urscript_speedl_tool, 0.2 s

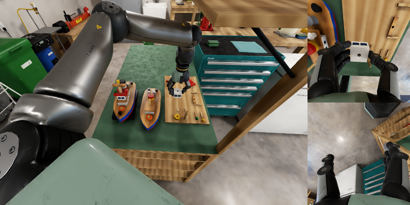R 508 332 -20, -1 100 0, -84 -1 54, 126, tips 0 -75 145, 23 74 147, 0 74 147, -23 74 147. L 136 476 511, 0 100 1, 100 0 -8, 39, tips 0 30 144, 23 -27 146, 0 -27 147, -23 -27 146. Base. Head 33 48. Camera 1466, 0 75 66, 100 0 0

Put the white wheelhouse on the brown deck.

speedl(in_tool([0.000, 0.000, 0.000, 0.00, 0.00, 0.00]), a=5) # right
rq_move(0) # right
set_thumb([0.000, 0.000, 0.000]) # right
set_index([0.000, 0.000, 0.000]) # right
set_middle([0.000, 0.000, 0.000]) # right
set_ring([0.000, 0.000, 0.000]) # right
speedl(in_tool([-0.053, -0.194, -0.109, 0.00, 0.00, 0.00]), a=5) # left
rq_move(206) # left
set_thumb([0.000, 0.000, 0.000]) # left
set_index([0.000, 0.000, 0.000]) # left
set_middle([0.000, 0.000, 0.000]) # left
set_ring([0.000, 0.000, 0.000]) # left
set_base([0.000, 0.000, 0.00])
set_head([0.00, 0.00])
